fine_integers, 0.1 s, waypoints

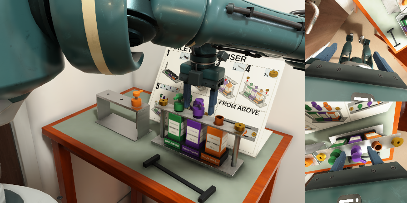R 420 -352 919, 0 0 -100, -50 -87 0, 65. L 279 74 1136, 0 0 -100, 0 -100 0, 110. Base. Camera -291 -303 1257, 90 10 -42, 12 -99 1
41965,-35170,91897,30337,-8111,-9,6522,27893,7354,113648,31411,11,10,11000,0,0,0

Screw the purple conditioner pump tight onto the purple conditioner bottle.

41875,-35212,91685,31197,3488,-17,6522,27900,7353,113651,31410,10,11,11000,-35,20,-7
